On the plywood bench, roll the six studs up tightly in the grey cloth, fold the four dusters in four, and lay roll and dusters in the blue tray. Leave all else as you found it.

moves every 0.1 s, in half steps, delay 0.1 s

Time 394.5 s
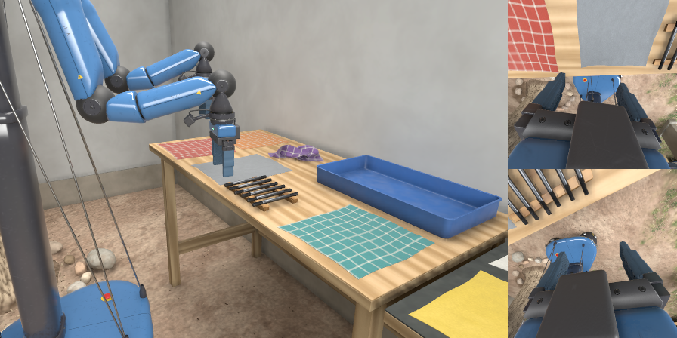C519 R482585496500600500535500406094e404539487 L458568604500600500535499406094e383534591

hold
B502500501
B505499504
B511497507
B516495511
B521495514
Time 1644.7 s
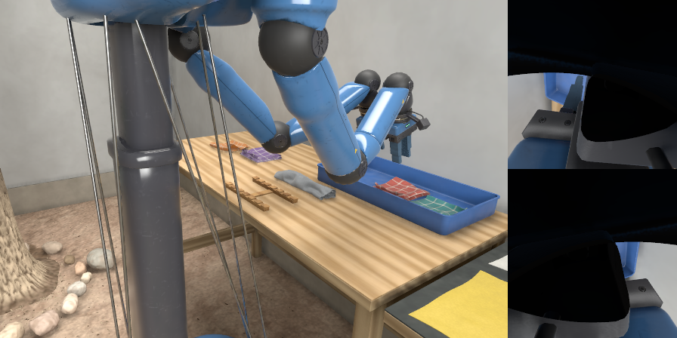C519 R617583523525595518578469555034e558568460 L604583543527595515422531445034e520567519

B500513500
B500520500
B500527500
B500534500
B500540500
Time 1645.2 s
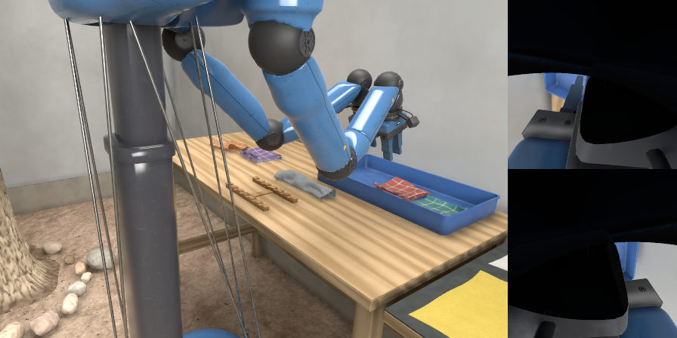C519 R612583531525595518578469555034e553568467 L598583552527595515422531445034e515567526

B500545500
B500550500
B500554500
B500558500
B499562501
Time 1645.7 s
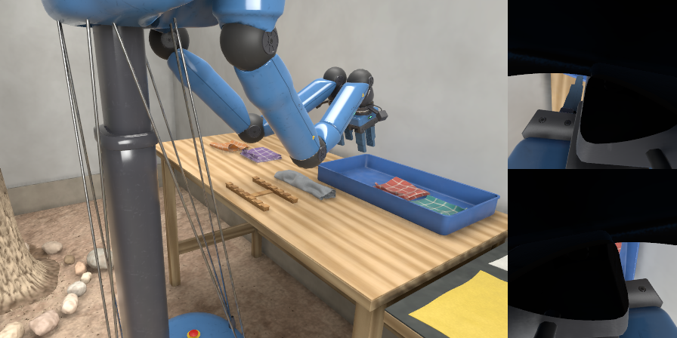C519 R597583554525595518578469555034e539568489 L584583574527595515422531445034e501567547

B499564501
B500566500
B500567500
R500500500 B500566500
B500565500
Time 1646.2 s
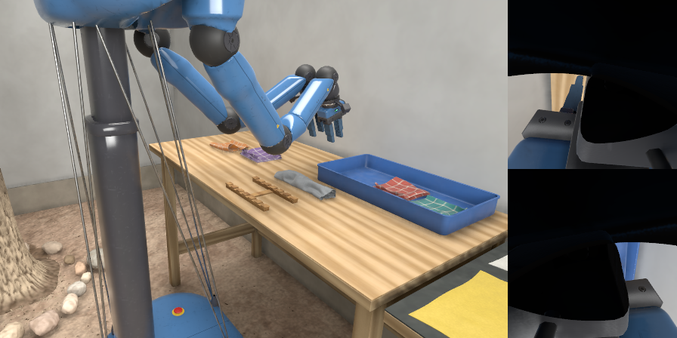C519 R577583585525595518578469555034e519568519 L563583605527595515422531445034e482567578

B500564500
B499562500
B499559500
B500556500
B500551500
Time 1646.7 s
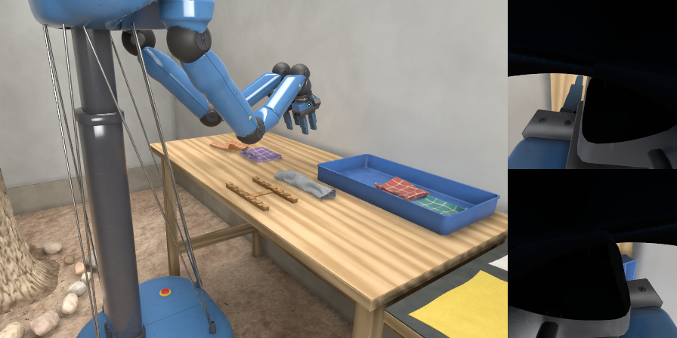C519 R558583614525595518578469555034e500568548 L544583634527595515422531445034e462567607

B500546500
B500540500
B500534500
B500528500
B500522500
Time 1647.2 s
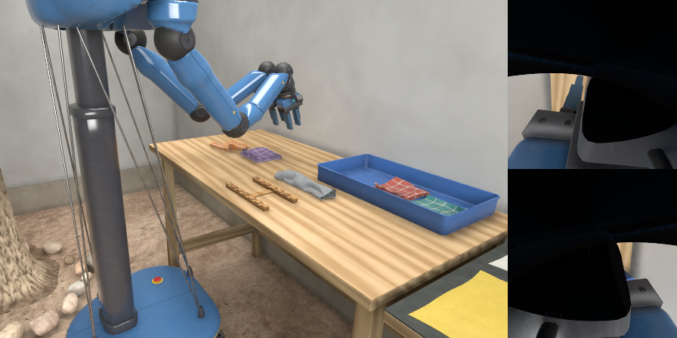C519 R545583633525595518578469555034e487568568 L532583653527595515422531445034e449567627

B500514500
B500507500
hold
hold
hold
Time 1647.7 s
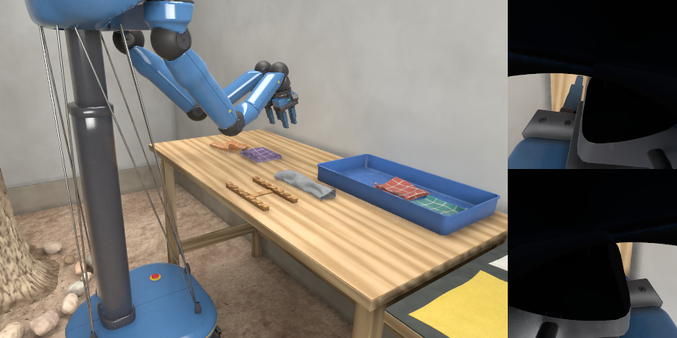C519 R542583637525595518578469555034e483568574 L529583658527595515422531445034e445567633

hold
hold
R499500498498496501500 L493502503497496499500
R502504495498492501503 L487506501495490498503
R504506494497488499500 L484508503494488496500
